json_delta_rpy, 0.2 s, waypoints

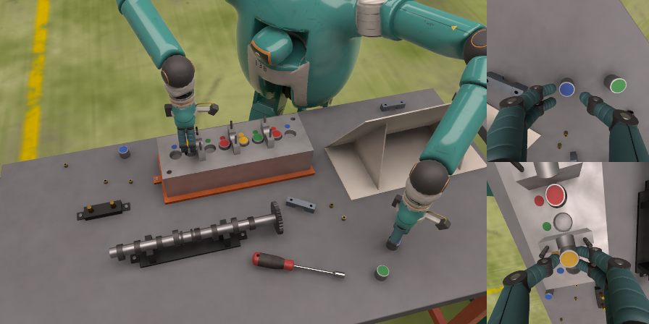R 491 -97 139, 0 0 -100, 87 49 0, 22, tips 0 -20 145, 12 20 147, -12 19 147. L 477 473 59, 0 0 -100, 98 -18 0, 35, tips 0 27 145, 12 -25 147, -12 -25 146. Base. Camera 1098 368 991, -56 -28 -78, -44 90 -1

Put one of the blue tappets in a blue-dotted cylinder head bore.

{"right": {"position": {"x": 1.8, "y": 0.8, "z": -8.7}, "grip": 0.06, "thumb": {"thumb_x": 0.0, "thumb_y": 10.7, "thumb_z": -3.9}, "index": {"index_x": 0.0, "index_y": -7.2, "index_z": -2.1}, "middle": {"middle_x": 0.0, "middle_y": -7.0, "middle_z": -2.1}}, "left": {"position": {"x": -0.6, "y": 1.2, "z": -11.6}, "rotation": {"roll": -0.3, "pitch": -0.2, "yaw": -0.5}, "grip": 0.27, "thumb": {"thumb_x": 0.0, "thumb_y": 0.1, "thumb_z": 0.0}, "index": {"index_x": 0.0, "index_y": -0.1, "index_z": -0.1}, "middle": {"middle_x": 0.0, "middle_y": -0.1, "middle_z": -0.1}}}
